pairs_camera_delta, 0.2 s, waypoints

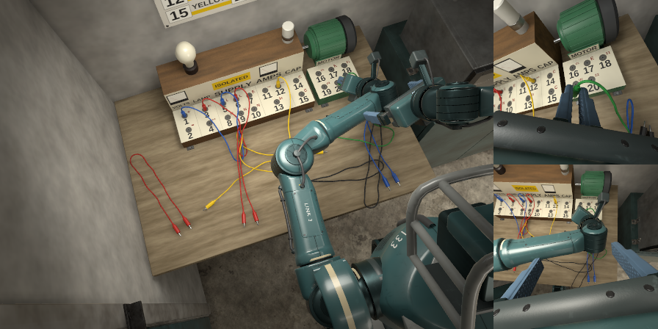R 317 -138 864, -17 -17 97, 83 -55 5, 110. L 287 -245 1164, -26 -36 89, 92 19 35, 11. Base. Camera 2051, -8 -33 -94

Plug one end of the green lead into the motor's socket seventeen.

R: position x=+0 y=+0 z=+0 rotation rx=+0.1 ry=+0.1 rz=+0.0 | L: position x=-8 y=-24 z=+5 rotation rx=+8.4 ry=+11.4 rz=-17.3 grip=-11 | base forward=+0 left=+0 turn_left=+0.0
